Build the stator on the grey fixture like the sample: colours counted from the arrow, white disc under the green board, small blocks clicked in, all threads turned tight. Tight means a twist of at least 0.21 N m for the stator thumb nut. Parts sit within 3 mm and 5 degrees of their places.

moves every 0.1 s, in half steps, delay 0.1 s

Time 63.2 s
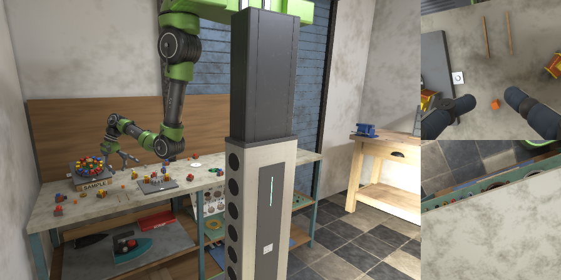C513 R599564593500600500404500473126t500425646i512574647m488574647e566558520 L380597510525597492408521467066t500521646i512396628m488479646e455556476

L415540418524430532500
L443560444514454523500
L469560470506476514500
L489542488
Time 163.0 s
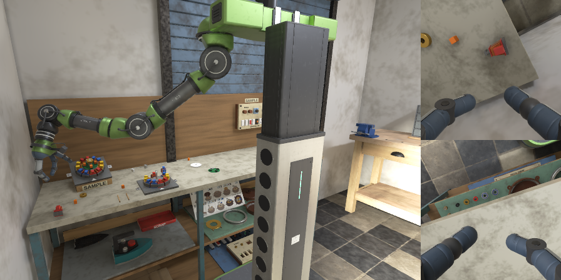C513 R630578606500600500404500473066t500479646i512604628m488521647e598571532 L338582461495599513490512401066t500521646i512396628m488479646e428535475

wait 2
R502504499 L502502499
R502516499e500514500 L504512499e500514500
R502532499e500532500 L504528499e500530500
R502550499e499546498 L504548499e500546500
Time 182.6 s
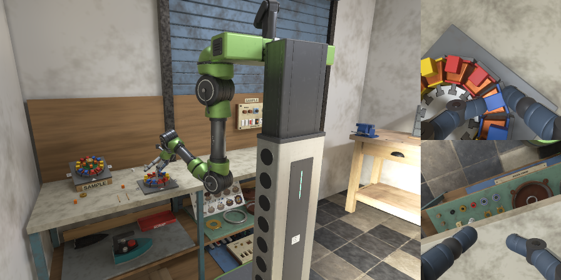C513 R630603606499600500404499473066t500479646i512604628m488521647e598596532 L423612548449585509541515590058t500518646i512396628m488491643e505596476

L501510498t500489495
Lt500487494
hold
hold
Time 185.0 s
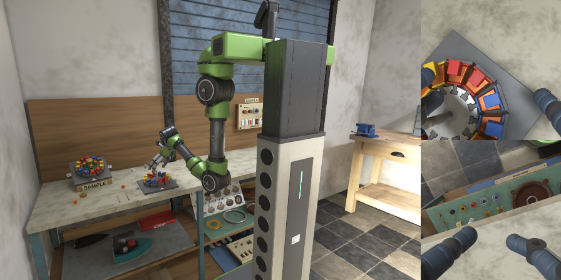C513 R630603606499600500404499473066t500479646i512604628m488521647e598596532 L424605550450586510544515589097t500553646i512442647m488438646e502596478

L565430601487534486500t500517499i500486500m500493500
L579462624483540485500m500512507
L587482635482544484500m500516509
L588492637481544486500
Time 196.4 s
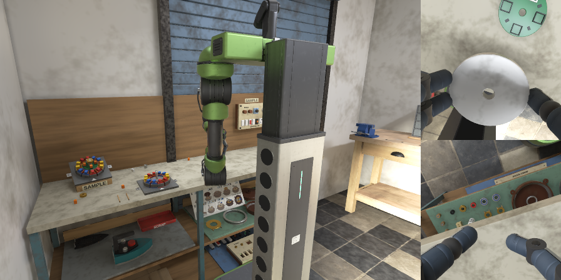C513 R631603606499600500404499473066t500479646i512604628m488521647e598596532 L505595564497600496570505571067t500541645i512457646m488457646e501595490

L339500438499424502500
L339500438499426502500
L337502438499428504500
L337502438499432504500
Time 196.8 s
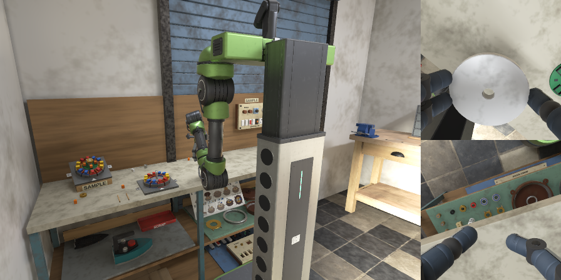C513 R631603606499600500404499473066t500479646i512604628m488521647e598596532 L479595555499600495534505594067t500541645i512457646m488457646e500596483

L337502438499436502500
L337500436499440502500
L337500436499444502500
L339502438497452503500
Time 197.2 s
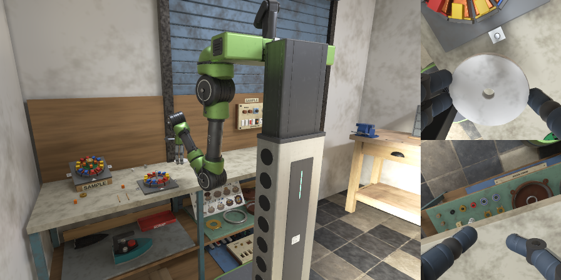C513 R631603606499600500404499473066t500479646i512604628m488521647e598596532 L453595545501600496499504600067t500541645i512457646m488457646e498595483

L345506440497458503500
L369520449499472502500
L401530460499484502500
L441528475
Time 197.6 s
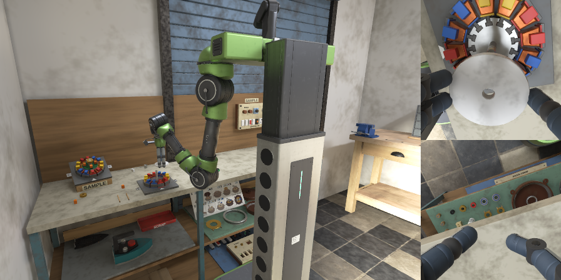C513 R630603606499600500404499473066t500479646i512604628m488521647e598596532 L429597536502600495477505597067t500541645i512457646m488457646e490594487

hold
hold
hold
hold
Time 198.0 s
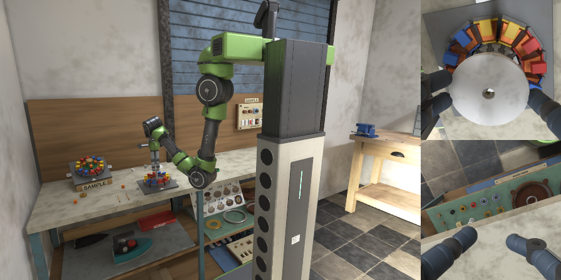C513 R630603606499600500404499473066t500479646i512604628m488521647e598596532 L424600534501600495475505597067t500541645i512457646m488457646e488594486

hold
L501500498
hold
L502500499
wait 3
L503506503498500501500
L505512505496500501500
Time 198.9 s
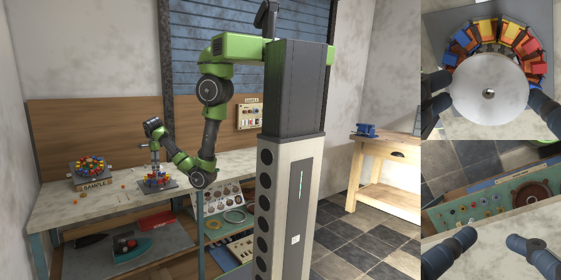C513 R630603606499600500404499473066t500479646i512604628m488521647e598596532 L424600534501600495475505597067t500541645i512457646m488457646e488594486

L505514505
L503512503
L502510501
L501514498
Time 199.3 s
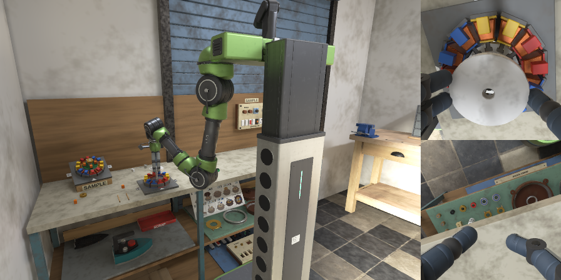C513 R630603606499600500404499473066t500479646i512604628m488521647e598596532 L424602535501600493475507597067t500541645i512457646m488457646e489594486

L501522498
L501530498
L501534498
L501534498
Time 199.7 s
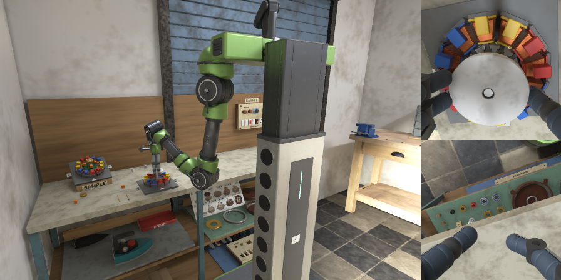C513 R630603606499600500404499473066t500479646i512604628m488521647e598596532 L424605535501600493475507597067t500541645i512457646m488457646e491595485

L501524498
hold
hold
hold
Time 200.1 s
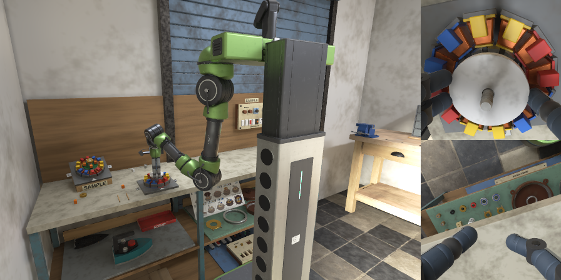C513 R630603606499600500404499473066t500479646i512604628m488521647e598596532 L424610535501600493475507597067t500541645i512457646m488457646e493595484

hold
Lt500497500i500502500m500502500
Lt500499500i500500501m500500501
Lt500502500i500498500m500498500
Lt500503500i500497500m500497500
Lt500504500i500497500m500497500
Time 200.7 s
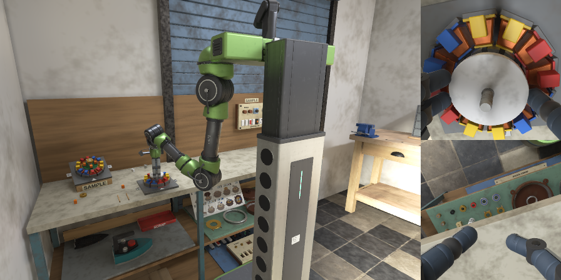C513 R630603606499600500404499473066t500479646i512604628m488521647e598596532 L424610535501600493475507597069t500541645i512456647m488456647e493595484

Lt500505500i500499500m500499500
hold
Lt500502500
L502498499
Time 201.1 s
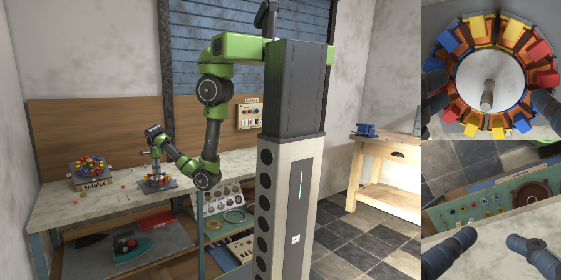C513 R630603606499600500404499473066t500479646i512604628m488521647e598596532 L424610535501600493475507597075t500546645i512454647m488454647e493595484

L502496499
hold
L501496498
hold
hold
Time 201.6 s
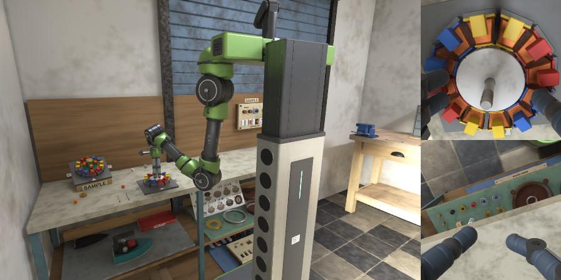C513 R630603606499600500404499473066t500479646i512604628m488521647e598596532 L424610535501600493475507597075t500547645i512454647m488454647e493595484

hold
R501498498 L501496498
R501490498e500490500 L501488498e498490501
R501478498e500478500 L501476498e498478501
R501462498e500464500 L501464498e500464500
R502450499e501454502 L501452498e498454501
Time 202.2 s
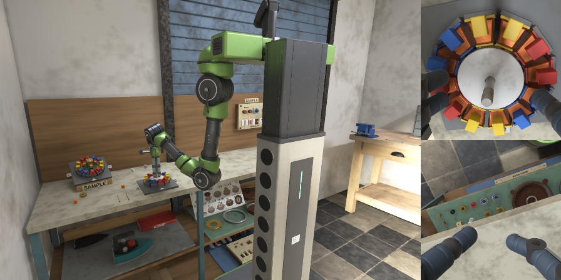C513 R630601606499600500404499473066t500479646i512604628m488521647e598594532 L424608535501600493475507597075t500547645i512454647m488454647e493594484

R502438499e502448507 L501440498e495448503
R502434499e502446509 L502434499e493444504
R501438498e501446504 L502436499e495444503
R501442498e501446502 L500440500e498446501
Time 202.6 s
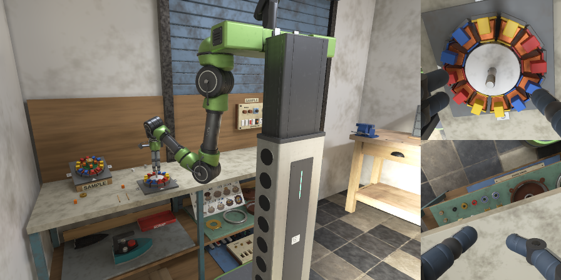C513 R631592606499600500404499473066t500479646i512604628m488521647e598587533 L424599535501600493475507597075t500547645i512454647m488454647e492586484

R501444498e500446500 L501444498e498446501
R501446498e500446500 L501446498e500446500
R501446498e500446500 L501446498e500446500
R501448498e501446498 L501448498e500446500
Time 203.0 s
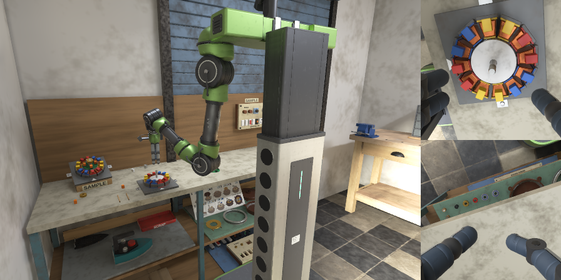C513 R631583606499600500404499473066t500479646i512604628m488521647e598578533 L424589535501600493475507597075t500547645i512454647m488454647e492577485

R501446498e500446500 L501446498e500446500
R501446498e500446500 L501444498e500446500
R501448498e500446500 L501446498e500446500
R501448498e500446500 L501446498e500446500
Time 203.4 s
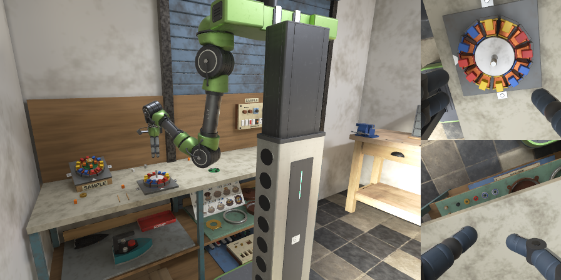C513 R630574606499600500404499473066t500479646i512604628m488521647e598569533 L424581535501600493475507597075t500547645i512454647m488454647e492568485

R501448498e500446500 L502448499e500446500
R502446499e500446500 L502446499e500446500
R502446499e500446500 L502446499e500446500
R502446499e500446500 L501446498e500446500
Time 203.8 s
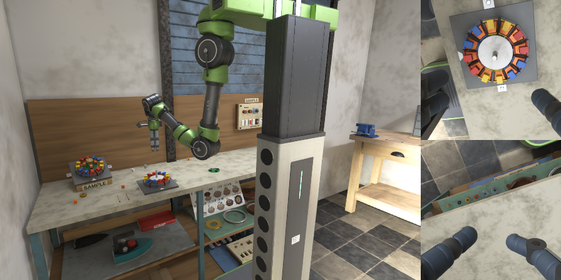C513 R630566606499600500404499473066t500479646i512604628m488521647e598560533 L424572535501600493475507597075t500547645i512454647m488454647e492559484

R501444498e500446500 L501444498e498446501
R501448498e501446498 L501448498e500446500
R501456498e498446493 L501456498e505446497
R501470498e498458491 L501470498e505458497
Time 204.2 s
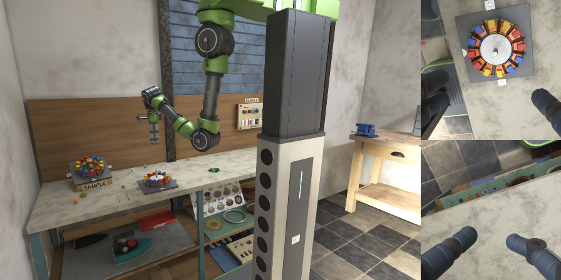C513 R631557606499600500404499473066t500479646i512604628m488521647e598551533 L424563535501600493475507597075t500547645i512454647m488454647e492550485

hold
hold
R501496498
hold
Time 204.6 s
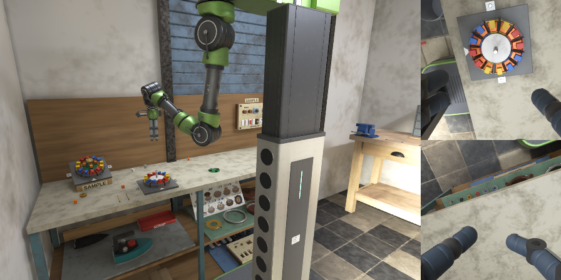C513 R630553606499600500404499473066t500479646i512604628m488521647e598546532 L424560535501600493475507597075t500547645i512454647m488454647e493545484

hold
hold
L519510514493526504500i500501500
L535524531485552508500
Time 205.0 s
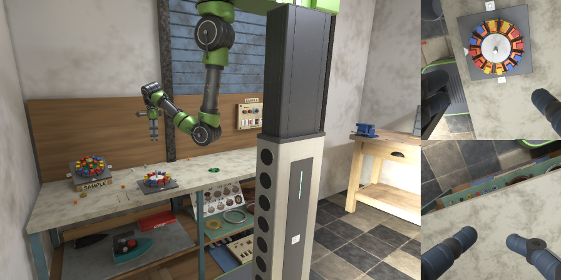C513 R630553606499600500404499473066t500479646i512604628m488521647e598546532 L424560535501600493476507597075t500547645i512454647m488454647e493545484

L555538549480582513500
L564544560477600516500
L569544565476612520500
L568542567477618523500
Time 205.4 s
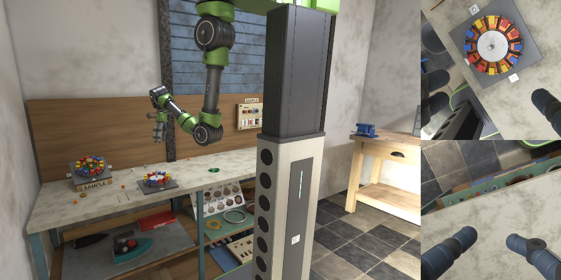C513 R630553606499600500404499473066t500479646i512604628m488521647e598546532 L432566543487598483519519596075t500547645i512455647m488454647e495545485

L566538568479618523500
L562536569481618524500
L557536570482618526500
L555534571484618529500
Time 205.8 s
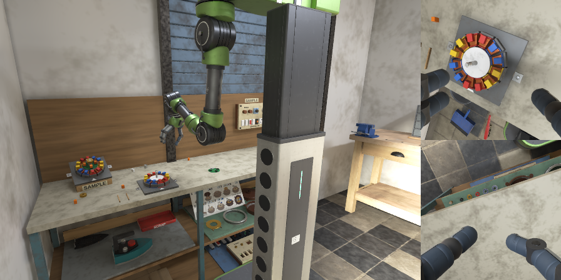C513 R631553606499600500404499473066t500479646i512604628m488521647e598546532 L442572555463592488571536561075t500547645i512455647m488454647e497545485

L556534574483618531500
L557534576483618531500
L560534575483618531500
L562534574481618530500
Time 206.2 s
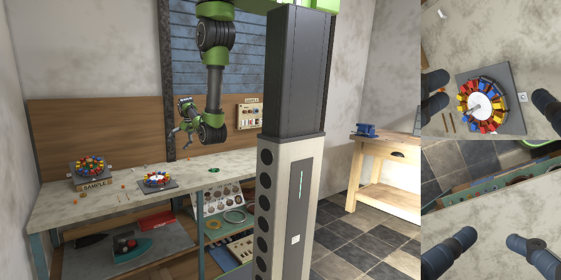C513 R631553606499600500404499473066t500479646i512604628m488521647e598546532 L451578568446584510584554502075t500547645i512455647m488454647e499546485

L565532570479618531500
L568532569475618530500
L572532568472616527500
L577532565468616524500
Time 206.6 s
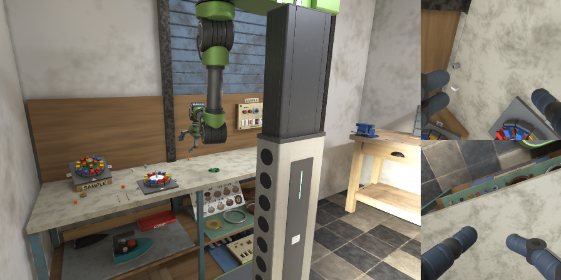C513 R631553606499600500404499473066t500479646i512604628m488521647e598546532 L461584580447577536555563445075t500547645i512455647m488454647e500545487

L586532564467616520500
L593532559464618517500
L597532552461616512500
L600534543456616508500
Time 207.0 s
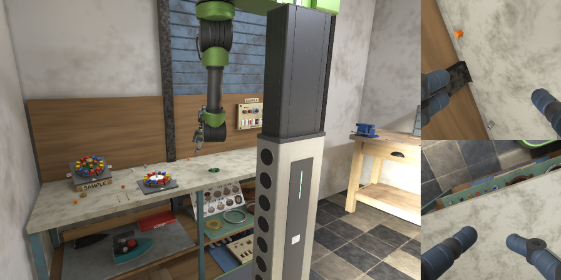C513 R631553606499600500404499473066t500479646i512604628m488521647e598546532 L476589592468580550500553415075t500547645i512455647m488454647e501545492

L598540528450612507500
L595550508443610505500
L585568480434602504500
L568584457431594503500
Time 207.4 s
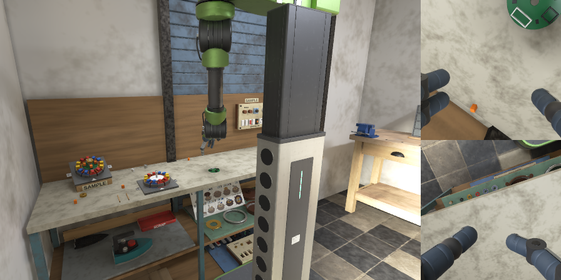C513 R631553606499600500404499473066t500479646i512604628m488521647e598546532 L492597596493593537444527422075t500547645i512455647m488454647e503543501

L549590445437578503500
L529584448450562500500
L513558462469538500500
L504530478485520500500
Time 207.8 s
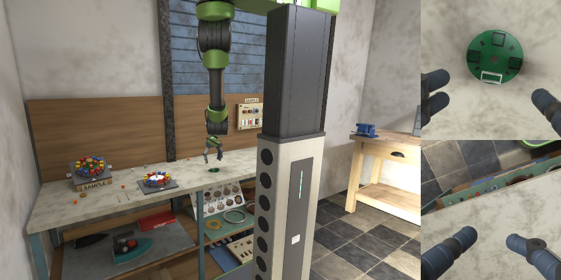C513 R631553606499600500404499473066t500479646i512604628m488521647e598546532 L500611588501600505415503448075t500547645i512455647m488454647e505541509

hold
hold
hold
L501522496500498500500
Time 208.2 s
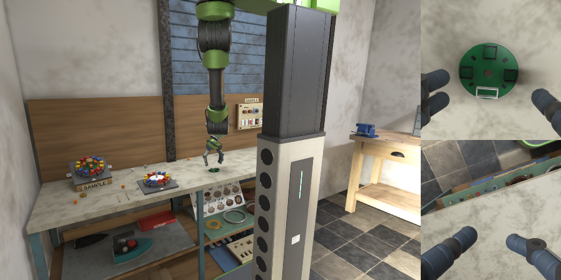C513 R631553606499600500404499473066t500479646i512604628m488521647e598546532 L501614586501600501412501453075t500547645i512455647m488454647e506540510

L503544497
L503556497
L502552499500498500500
L501536498
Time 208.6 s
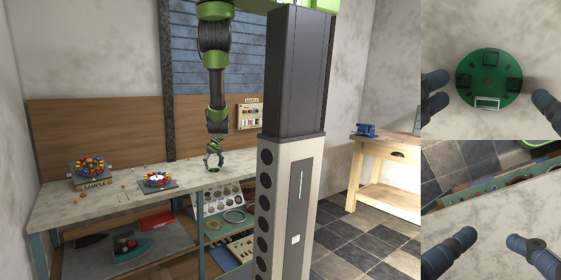C513 R631553606499600500404499473066t500479646i512604628m488521647e598546532 L501620586501600500412501452075t500547645i512455647m488454647e506540511

L501518498
hold
hold
Lt500499500m500501500
